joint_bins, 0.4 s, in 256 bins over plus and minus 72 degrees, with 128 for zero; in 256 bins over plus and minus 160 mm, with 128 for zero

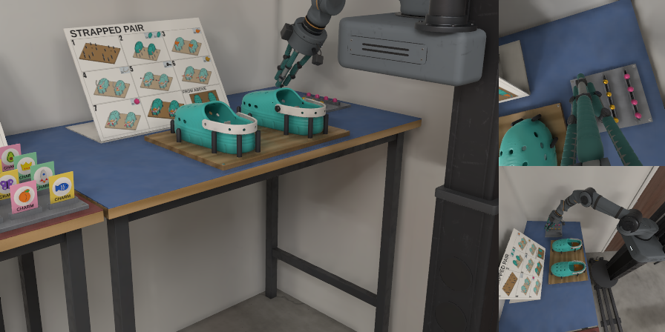R joints -4 44 79 56 46 32 -122, 755 -291 83, 57 2 -82, 39 -88 26, 19. Torso joints 866. Base. Camera -588 1031 449, 71 -63 -32, -66 -75 0

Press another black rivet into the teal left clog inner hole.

137 119 105 145 109 152 164 19 128 128 128 128
